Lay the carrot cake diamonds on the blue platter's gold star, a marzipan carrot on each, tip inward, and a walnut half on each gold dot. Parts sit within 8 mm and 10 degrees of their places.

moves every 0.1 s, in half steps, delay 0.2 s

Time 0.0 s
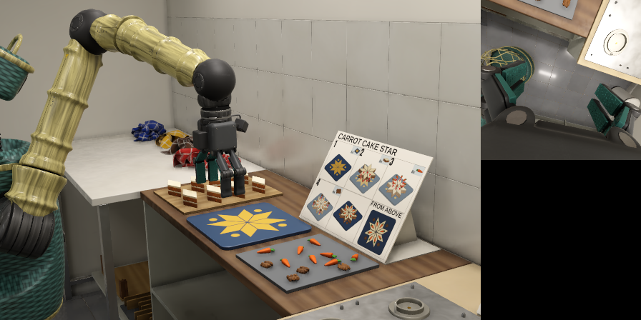C515 R487601569500600500547500412112e408521656

hold
R498496501
R498484501e500486500
R500470500e500468500
R500458500e500458500
R498450501e497456499
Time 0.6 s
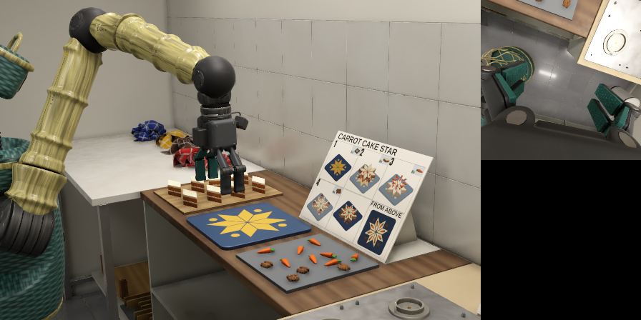C515 R487597569500600500547500412112e407517656

R498450501e497456499
R500452500e499458498
R500458500e500460500
R500460500e500460500
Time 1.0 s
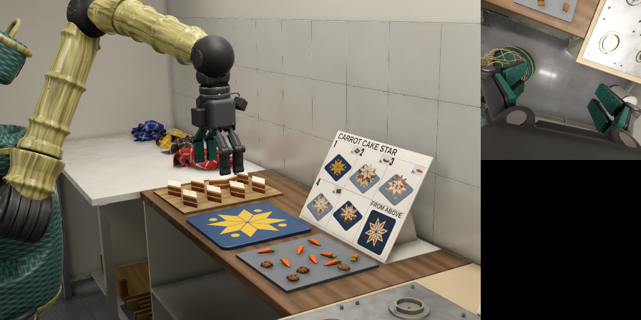C515 R487587569500600500547500412112e407508656

R500462500e500460500
R498460501e500460500
R498458501e500460500
R501460502e500460500
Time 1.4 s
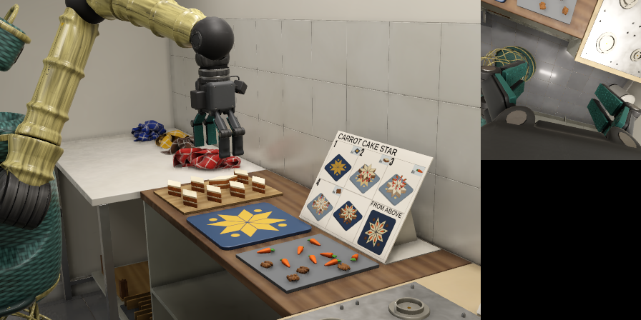C515 R487578569500600500547500412112e407499656

R501464502e503460501
R500474500e505462501
hold
R498498501
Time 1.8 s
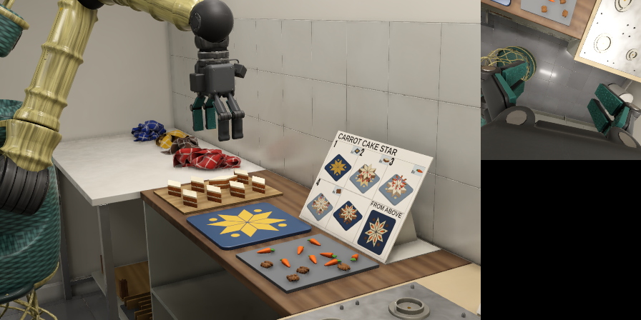C515 R487570569500600500547500412112e407490656

hold
hold
hold
hold
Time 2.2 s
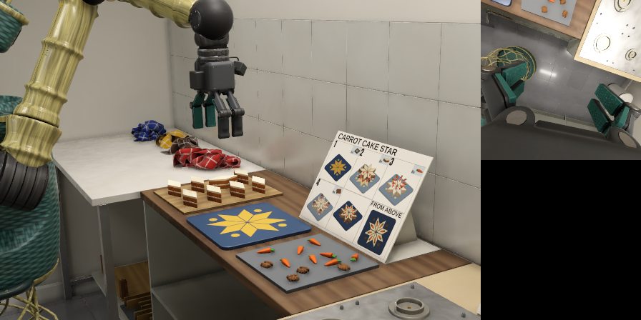C515 R487570569500600500547500412112e408490656

B509500504
B523500511
B533501517
B535501518
B526500512
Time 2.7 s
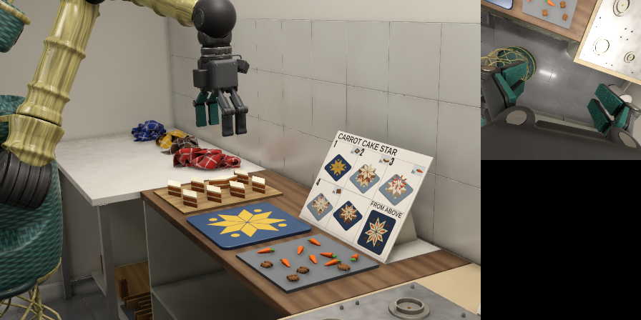C515 R494570575501600501549500413112e415490662

hold
hold
hold
hold
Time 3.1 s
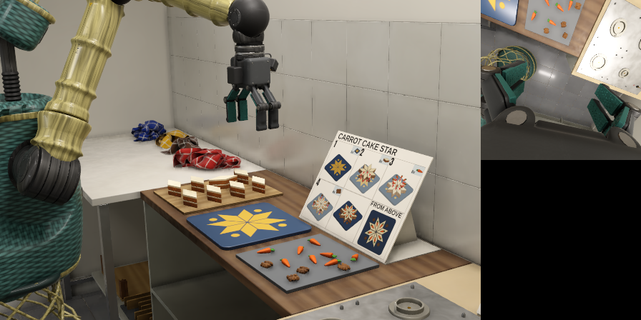C515 R505570585500600500551500414112e420490668

hold
hold
hold
hold
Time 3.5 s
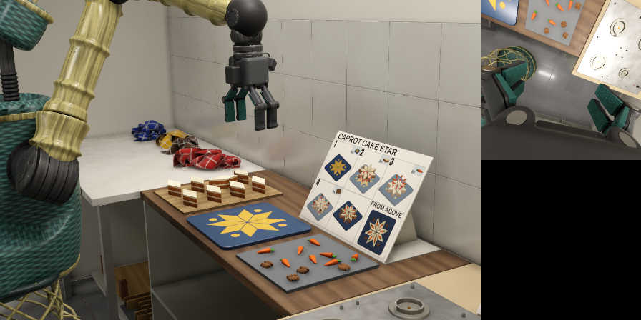C515 R505570585500600500551500414112e420490668

hold
hold
hold
Re487488485
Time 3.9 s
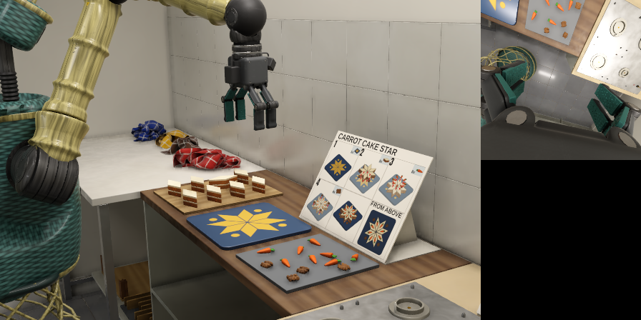C515 R505570585500600500551500414112e420490668

Re476480470
Re473478465
R498500501500500500460e476482470
R498506517500498500460e489498501
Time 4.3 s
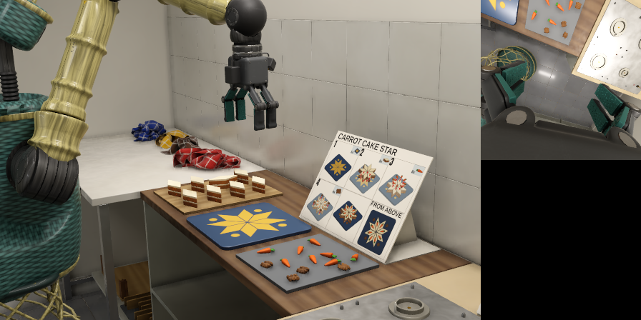C515 R504570585500600500551500414112e416487663

R498514538500494500460e494510531
R498524565500488500460e482510540
R495532588500484500482e454492517
R492540599500484500500e436478488
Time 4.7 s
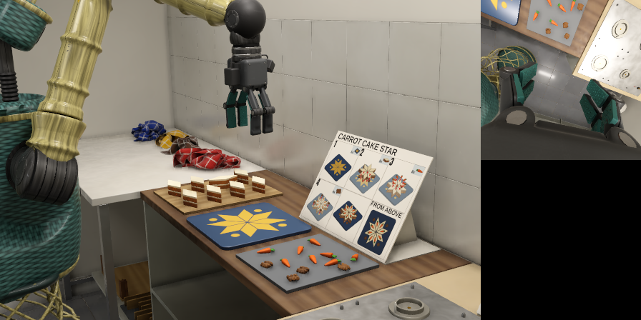C515 R504573590500600500554500416064e413487666

R494540602502484499500e437478478
R495542604502482499500e448484481
R496542606500482500500e460486486
R494540607500482500500e467488487
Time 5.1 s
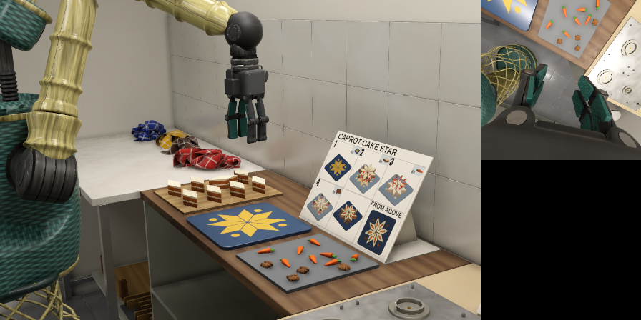C515 R503582612500600500564500423058e401484664

R494540607502482499500e476492491
R495542604503482498500e484494488
R496542606503482501500e491494484
R496542606503482501500
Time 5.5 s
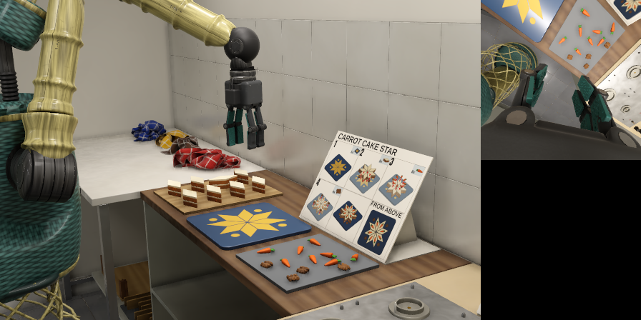C515 R501591635500600499574499433058e396482663

R496542606502482499500e504502502
R496542606502482499500e510498494
R496542606503482501500
R495542604503482501500
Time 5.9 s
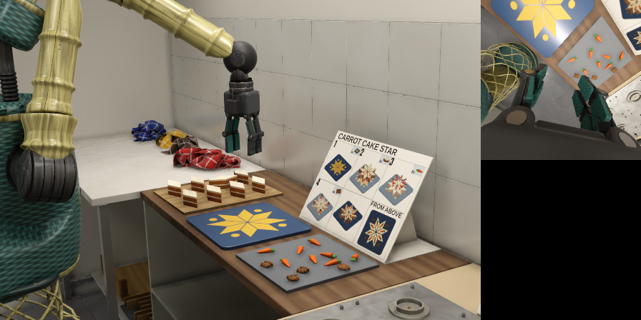C515 R500600658500600499583499444058e396483664

R496542606502482499500e525506504
R494542607502482499500e531504498
R497542603503482501500e542506492
R498542605503482501500e544510500
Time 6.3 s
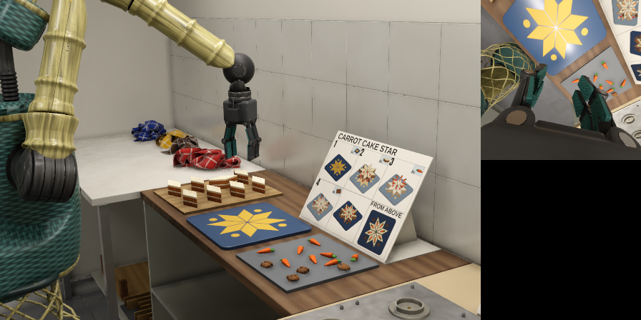C515 R498610681500600499590499455058e401484667

R497544608502482499500e551512501
R496542606502482499500e546516513
R495542604503482501500e547522522
R496542606503482501500e551526521
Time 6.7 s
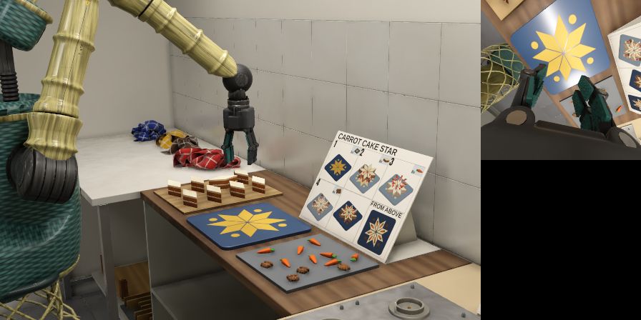C515 R497619704500600499595500468058e411488669

R498542605502482499500e556528521
R497542603502482499500e557530523
R496544606502482499500e550536536
R496544606502482499500e554542534
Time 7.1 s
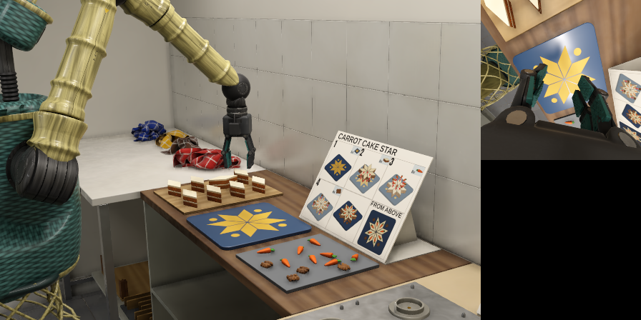C515 R496629726500600499598500482058e421494675

R497544608503482501500e550546539
R498542605503482501500e539550549
R497542603502482499500e545552543
R495540597502484499500e543552540
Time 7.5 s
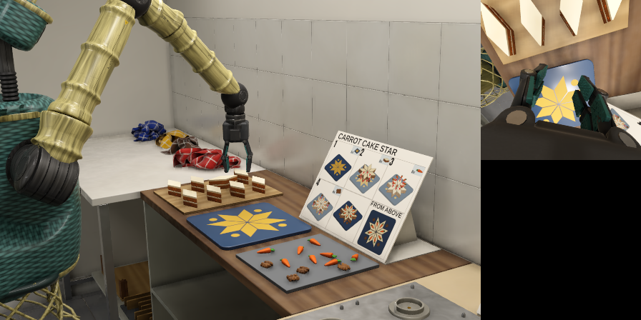C515 R494638749499600499600500495058e431504686

R498538586502486499500e540550535
R499528567502488499500e540542521
R501518546502492499500e529530511
R501508522e513516506
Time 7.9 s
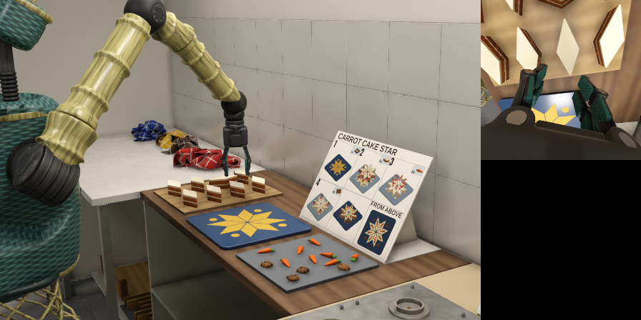C515 R493647769500600499600500507058e439515693

Re504504502
hold
hold
R499524498500500500497
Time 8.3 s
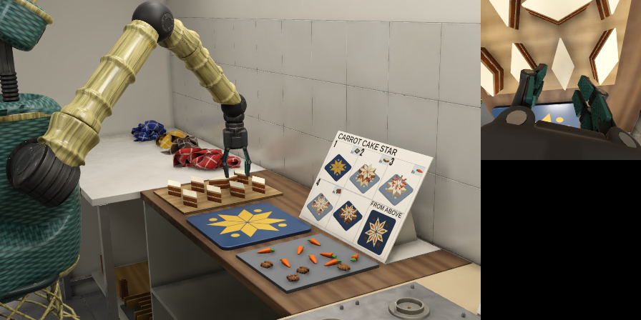C515 R493648774500600500600500509058e441516694

R499546498
R500560500
R500560500
R500546500
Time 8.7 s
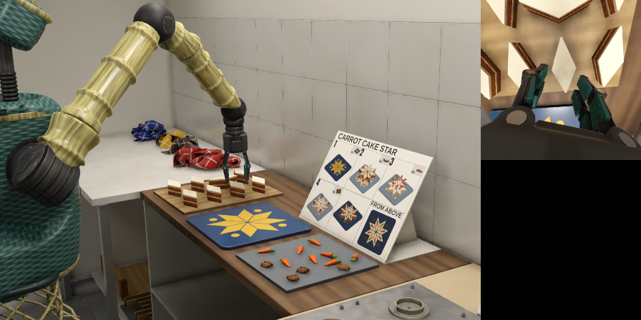C515 R493655774500600500600500509055e443520697

R500530500
R500512500
R497504499
hold
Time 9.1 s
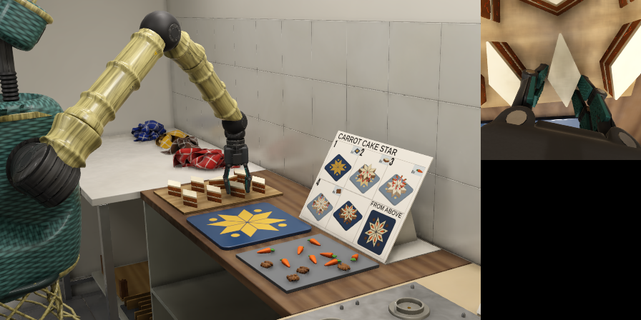C515 R493664774500600500600500509055e445524699

R500500500500502500486
hold
hold
hold
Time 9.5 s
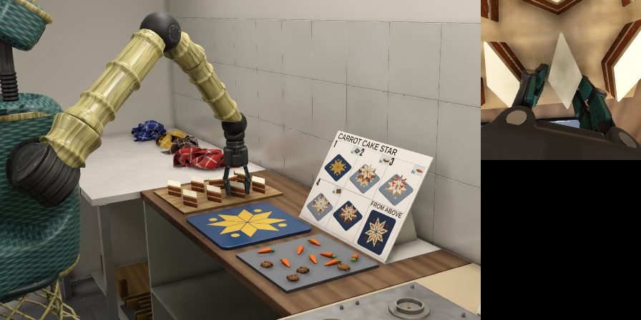C515 R493664774500600500600500509045e445524699

hold
hold
hold
hold
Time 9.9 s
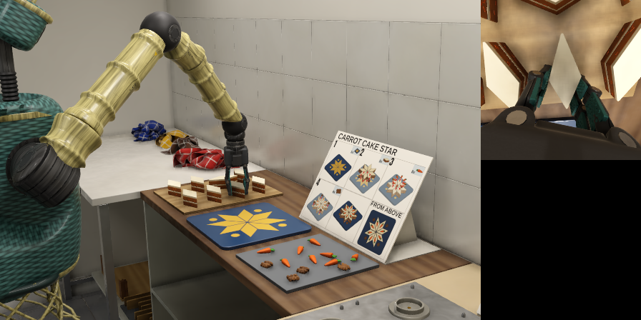C515 R493664774500600500600500509043e445524699

hold
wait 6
R498488501
R498476501
R500462500
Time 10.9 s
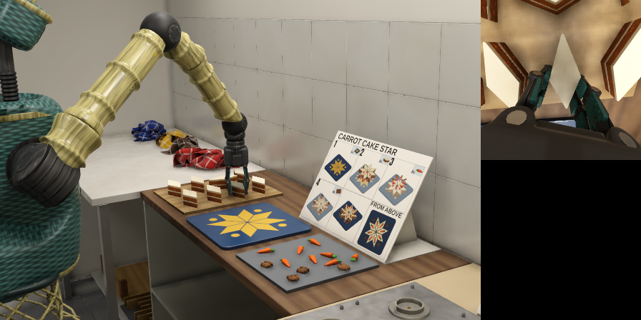C515 R493664774500600500600500509042e445524699

R501452495500498500500
R507444475500494500500
R512444452501492502500
R519458425501490502500
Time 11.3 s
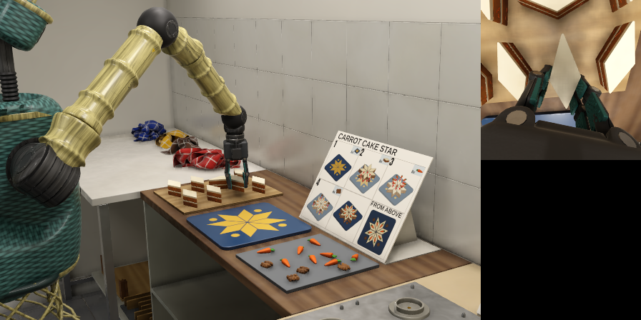C515 R493655773500600500600500510042e443518694

R524480406500488500500
R525496398500488500500
R525502398498488501500
R525502398498488501500e519478436
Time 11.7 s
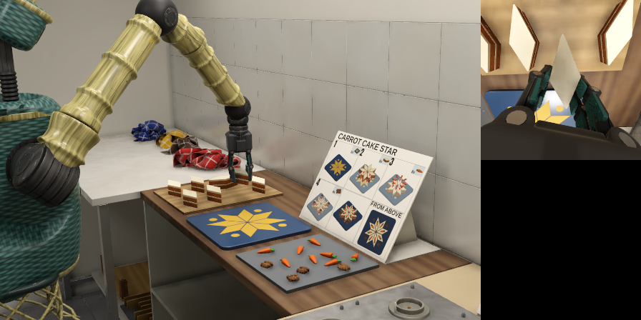C515 R498648755500600500598500518042e447510679

R525502398500488500500
R525502398500488500500
R525504398498488501500
R527504397497488499500
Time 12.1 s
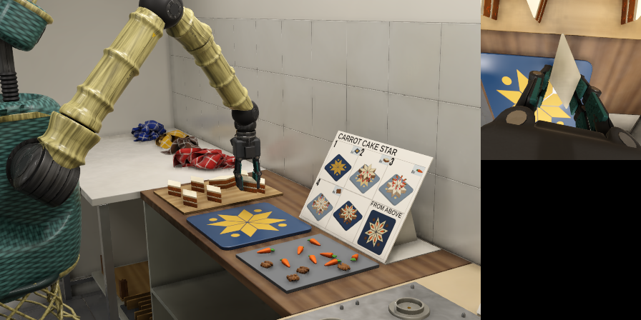C515 R504649733500600501596500527042e452505663

R525502398499488498500
R523502399500488500500
R526502400500488500500
R524502408498488501500
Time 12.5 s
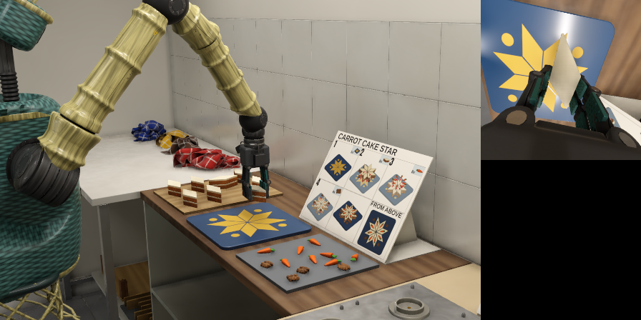C515 R509650711500600501593500536042e457503646

R519502420498490501500
R513500442497492499500
R510500460
R504500482
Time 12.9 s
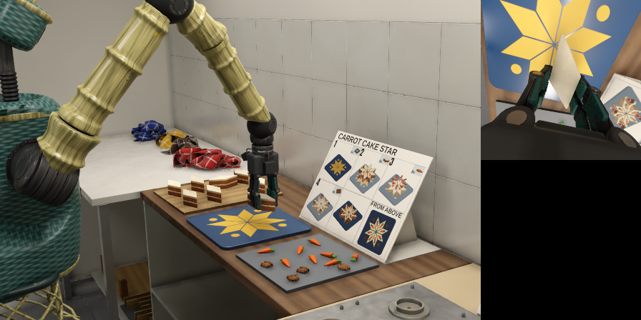C515 R515650692499600501590500543042e460502633

R501500497500500500500
hold
hold
R499516503
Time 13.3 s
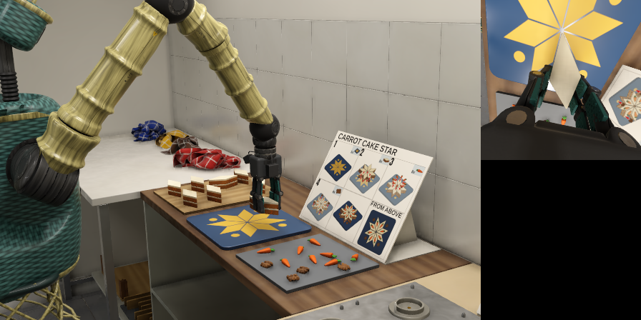C515 R516650688500600500590500544042e460502631

R499536503
R500546504
R499546507
R497534506
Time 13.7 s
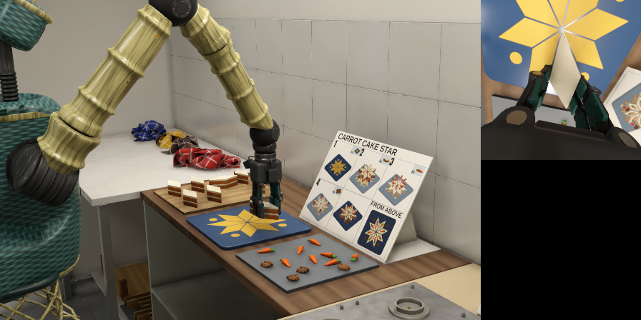C515 R516657689500600500590500544042e463505634

R496522505500498500510
hold
hold
hold
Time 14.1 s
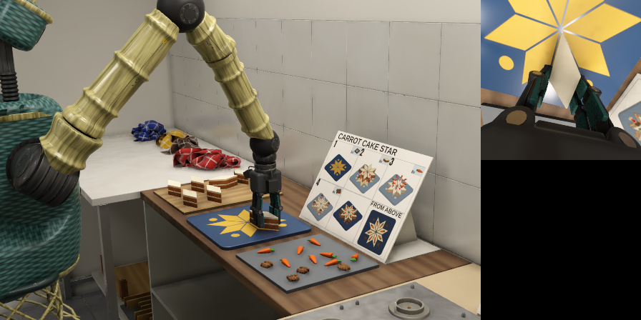C515 R515663690500600500589500545052e466508637

R500500500
hold
hold
hold
R499472498
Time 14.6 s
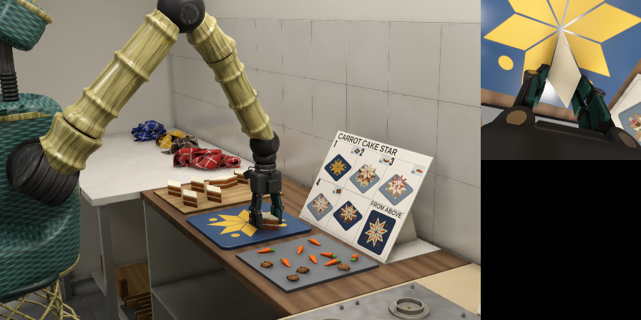C515 R515663690500600500589500545052e466508637

R497446499500502500500
R481438515500506500500
R462446538500508500506
R445464561500510500500
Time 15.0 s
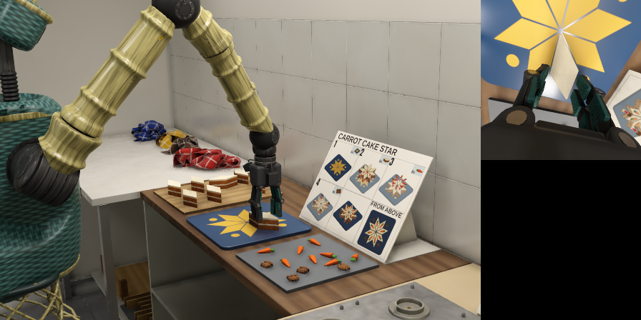C515 R514653690500600500590500543052e461503634

R433480573500512500500
R428492576500512500500
R428496576500512500500
R427500578500512500500e453490575
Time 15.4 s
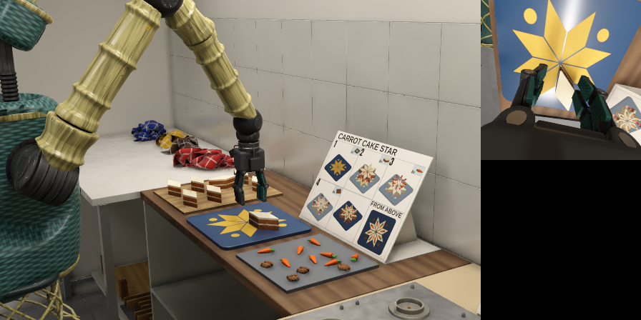C515 R500648705500600500593500536058e451498645

R427502578501512502500e454494572
R426504577501512502500e457498566
R425504575501512502500
R425504575501512502500
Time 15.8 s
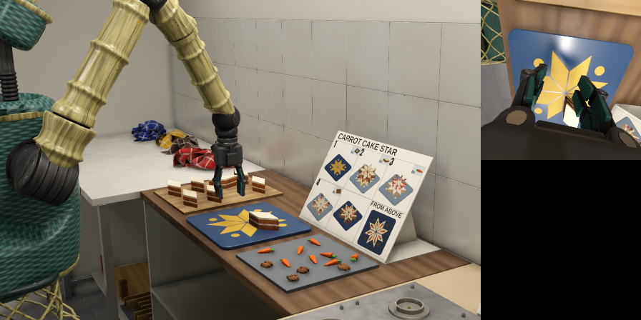C515 R484649722500600500596500527058e440496661

R426504577500512500500
R426504577500512500500
R428504576501512502500
R433504568503512501500
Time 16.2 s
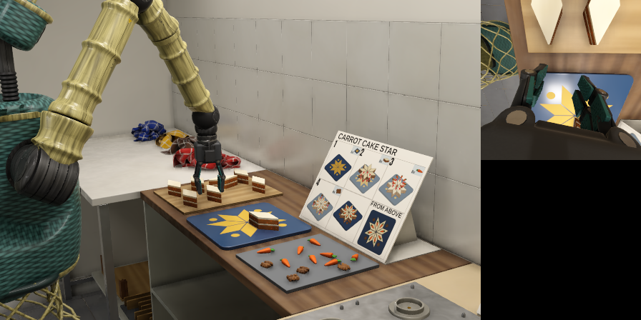C515 R467650738500600499598500517058e428497676

R443504558503510501500e470508536
R457502545501506502500e494508517
R471500530501504502500e502506508
R487500514e499502503
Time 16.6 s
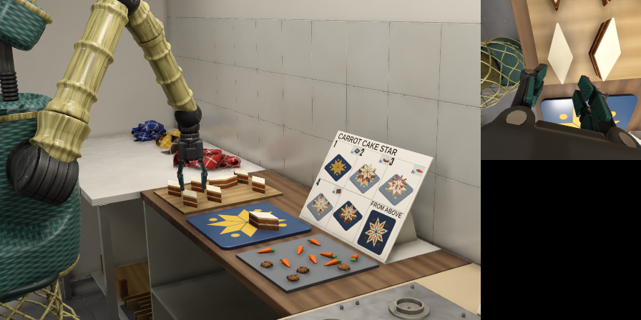C515 R455651751500600500599500510058e421498684

Re502500499
R500500500500500500500
R500500500
R500502500500500500497
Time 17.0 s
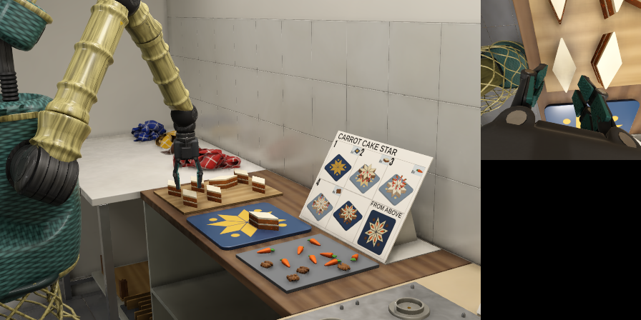C515 R453651753500600500600500509058e421499684

R500518500e522510502
R502538499e538522506
R504550500e533526518
R503552501e522526527
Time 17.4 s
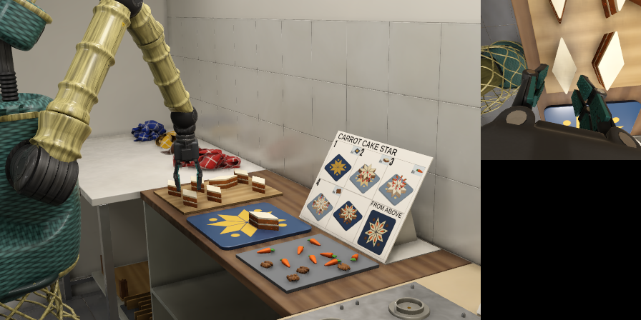C515 R453655753500600500600500509055e425501685

R497538499e516522521
R497524499e515514510
R500512500e510506501
R500504500
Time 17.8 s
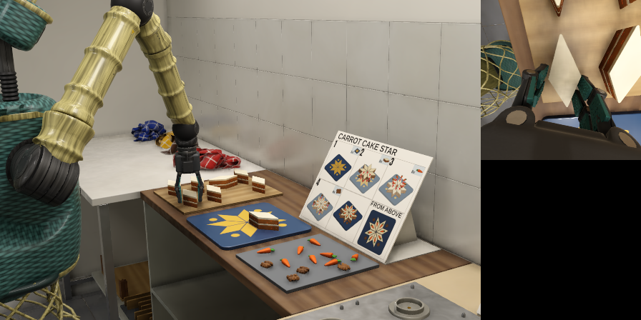C515 R453663753500600500600500509055e429506689

hold
R500498500500500500487
hold
hold
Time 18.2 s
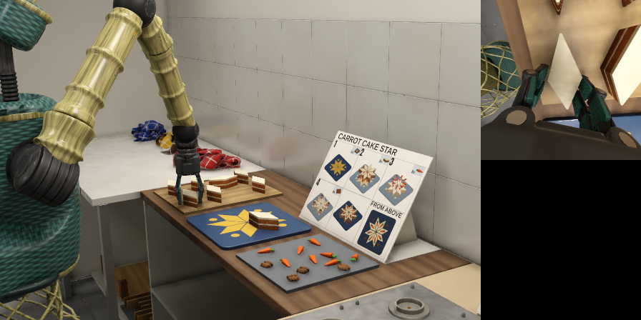C515 R453664753500600500600500509050e430506689

hold
hold
hold
hold
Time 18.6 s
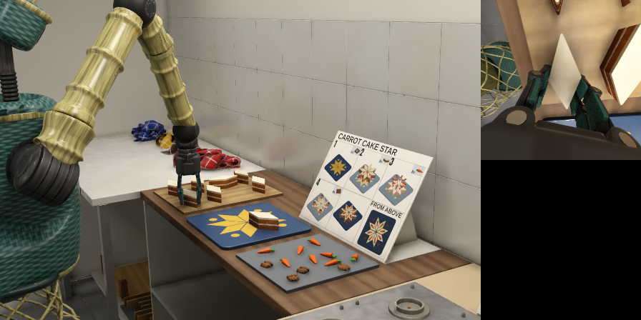C515 R453664753500600500600500509043e430506689

hold
R498500501500500500497
R498500501500500500496
R500500500500500500509
hold
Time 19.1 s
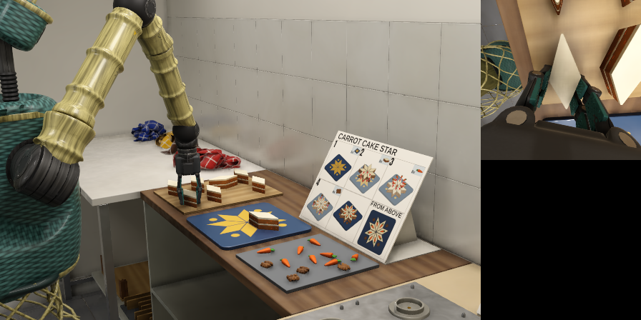C515 R453664753500600500600500509042e430506689

hold
R500500500500500500497
R500500500500500500509
hold
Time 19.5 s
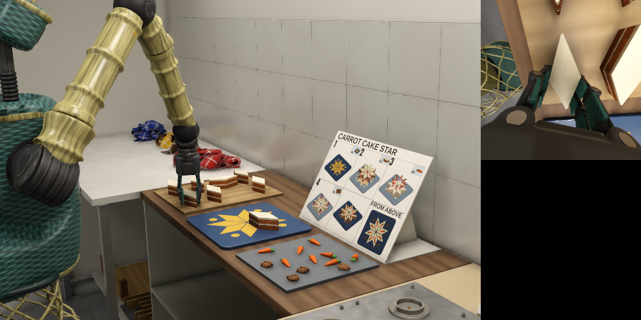C515 R453664753500600500600500509042e430506689

R499500498500500500490
hold
hold
R498500501500500500504
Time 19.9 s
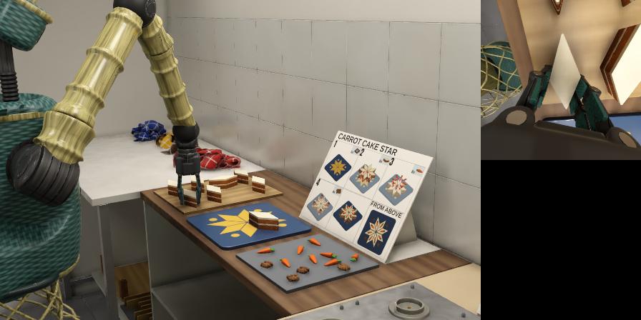C515 R453664752500600500600500509040e430506689

hold
hold
hold
hold
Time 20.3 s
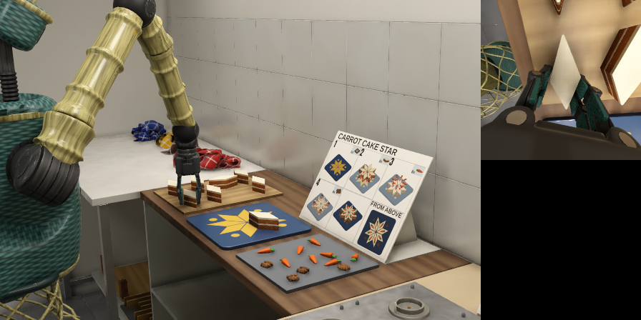C515 R453664753500600500600500509044e430506689

hold
R500500500500500500497
hold
hold
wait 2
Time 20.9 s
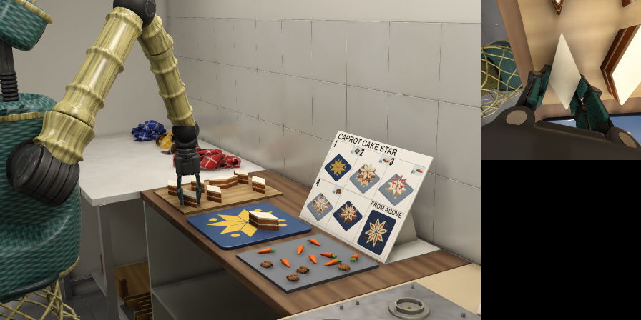C515 R453664753500600500600500509043e430506689

hold
hold
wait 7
R500488500
R500476500
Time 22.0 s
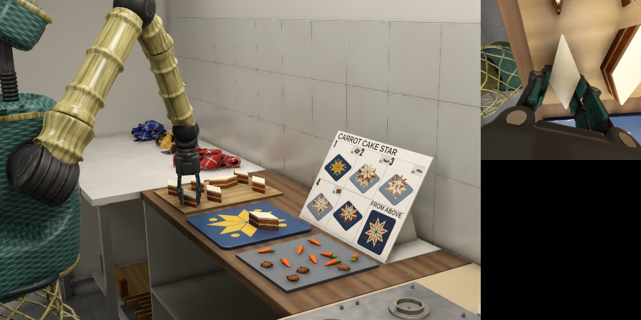C515 R453664753500600500600500509042e430506689

R500462500
R501454497
R511446480500504500500
R526446460500510500500
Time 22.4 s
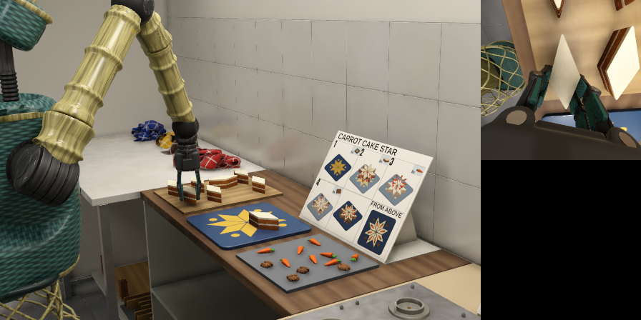C515 R453658753500600500600500509041e428502685

R541460438500514500500
R551480423500514500500
R554496417498514501500
R555500416498514501500
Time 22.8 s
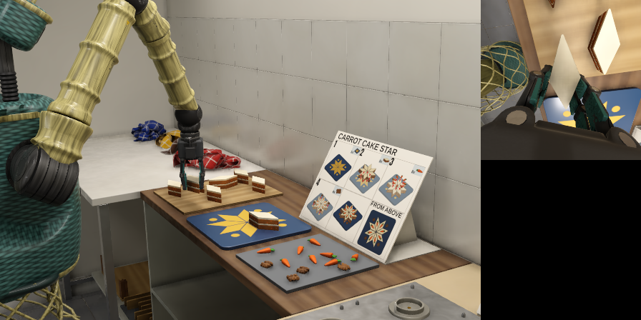C515 R460648742500600500600500501041e429496672

R555502416500512500500
R554504417500512500500
R554504417499514498500
R554502414499514498500
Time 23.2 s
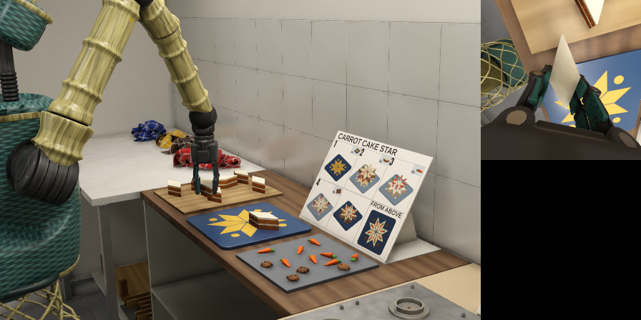C515 R472648724499600501600501492041e436494660

R554502414497514499500
R555502416498514501500
R555504418500512500500
R554502417499512498500
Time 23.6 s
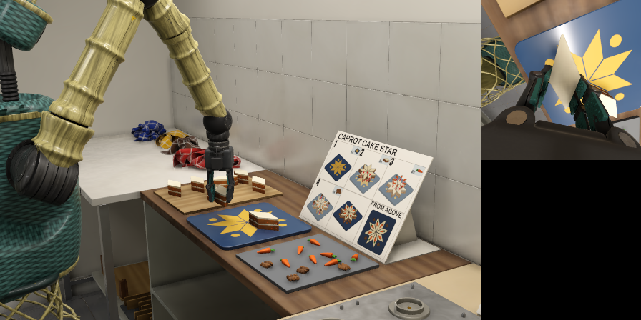C515 R485649705499600500598501481041e442493649

R549500424499512498500
R541500435499512498500
R531502453499508498500
R520500470497504499500
